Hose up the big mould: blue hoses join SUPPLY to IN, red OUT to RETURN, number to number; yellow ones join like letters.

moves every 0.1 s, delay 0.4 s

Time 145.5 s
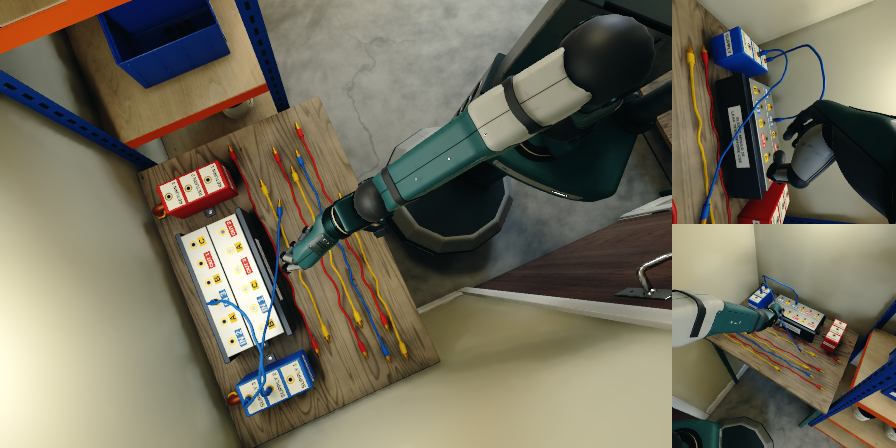C584 R473713265450585516443482420011t518528607i518566608m506543574e573613311

R483538530493515492500
R484543527494513493500
R488543520495510495500
R492538514497507497500
R496530507
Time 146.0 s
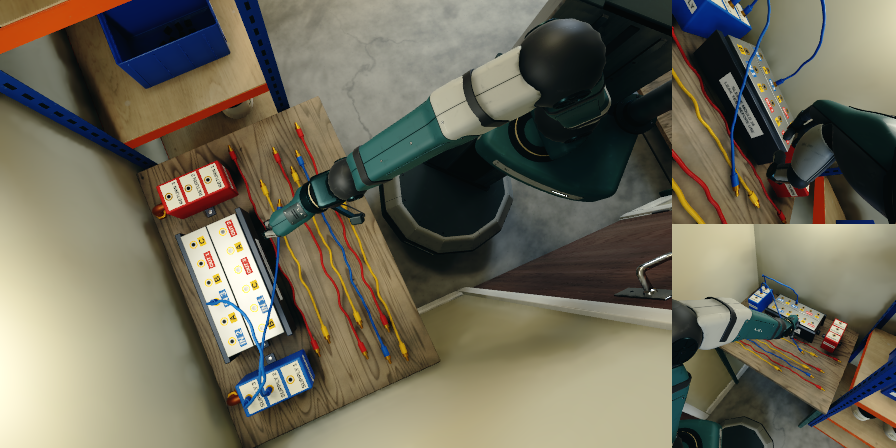C584 R466724279468593515423483439011t518528607i518566608m506543574e562619312

R499522503
R500512501
hold
hold
hold
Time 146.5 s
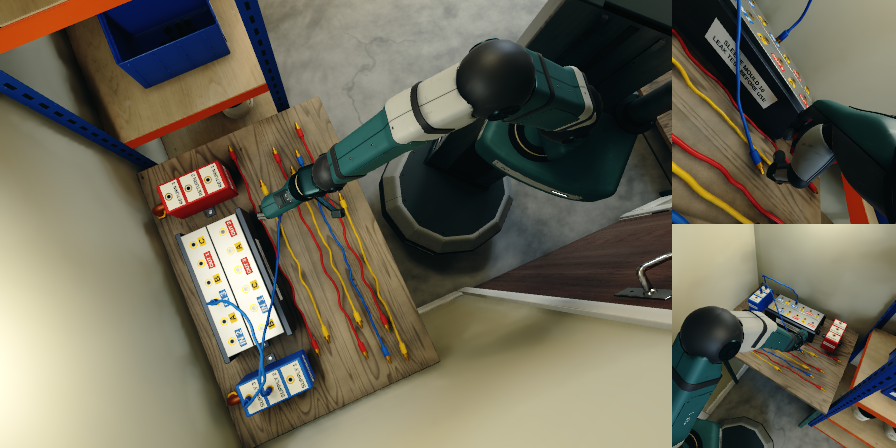C584 R460746289480597511411487456011t518528607i518566608m506543574e548630313

hold
R498507500502498499500t499497500i499502500
R497514500505496498500
R497520500506494497500
R498522500506495497500
R499520500504497498500
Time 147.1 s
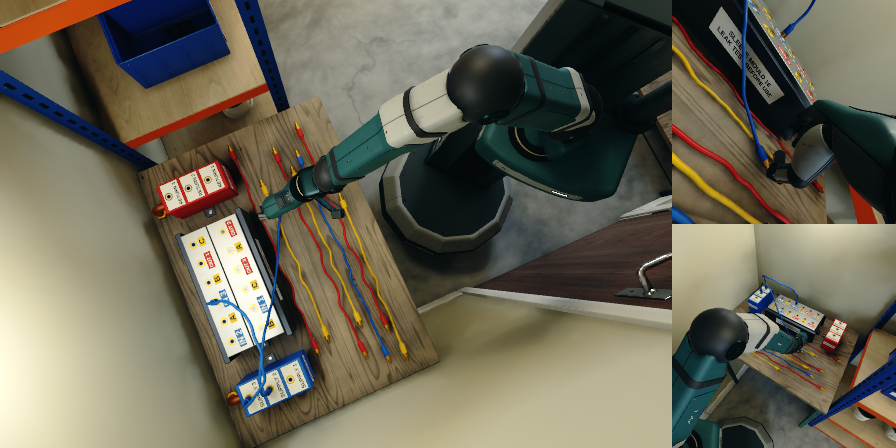C584 R460750290480597512411487456011t518528607i518566608m506543574e547632312

R499516499
R500512499
R500507499500500500500
R500503500
R500502500
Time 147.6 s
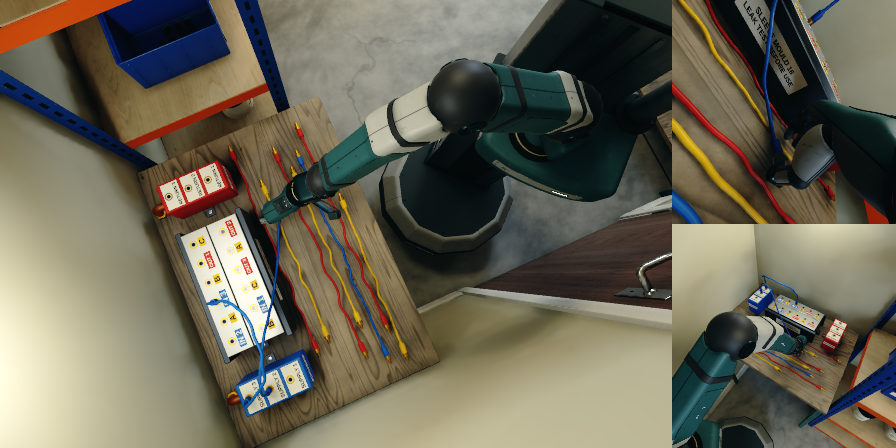C584 R459759290483597519414495448015t517526607i517568608m506543574e541638311

hold
hold
Rt501505500i501495500
hold
Ri501495500
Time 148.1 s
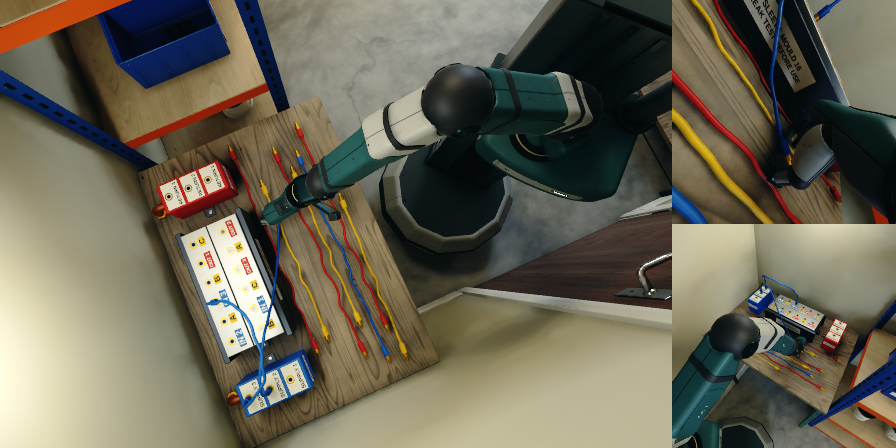C584 R459762290483597519415495448015t517525607i517568608m506543574e540640311

Ri501494500
Rt500503500i500495500
Rt500498500i500495500
Rt500497500i500495500
Rt501504498i501495497m500500499
Rt502516493i503486491m500500497
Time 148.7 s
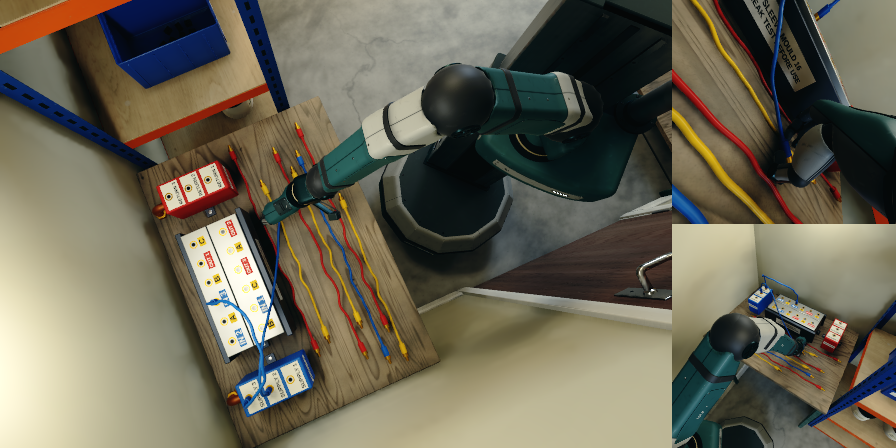C584 R459762290483597519415495448008t517529607i518562608m506543574e540640311

Rt504526486i505479484
Rt503524486i504480485m500500497
Rt502519490i503485490m500500497
Rt502516492i503486492m500500497
Rt502517491i503485491m500500497
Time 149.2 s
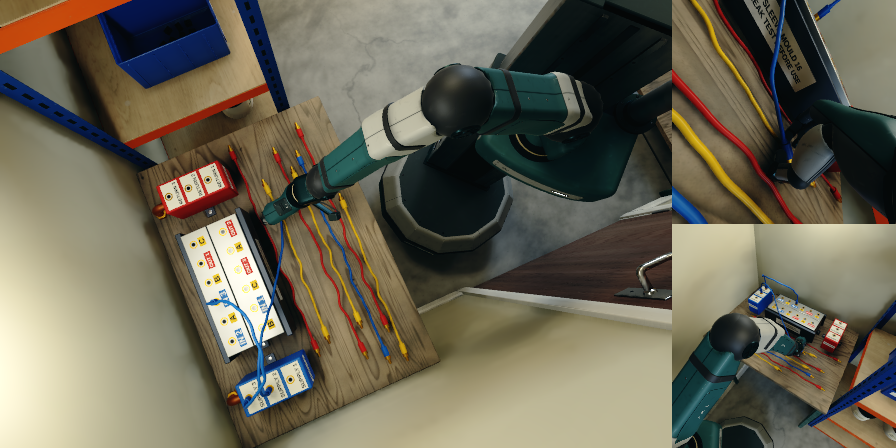C584 R459762290483597519415495448002t517532605i519556606m506543573e540640310

Rt502518489i504483489m500500497
Rt503522485i505480485m500500497
Rt502521486i504482486m500500499
Rt501511493i502492493m500500502
Rt500498499i499507499m500499508
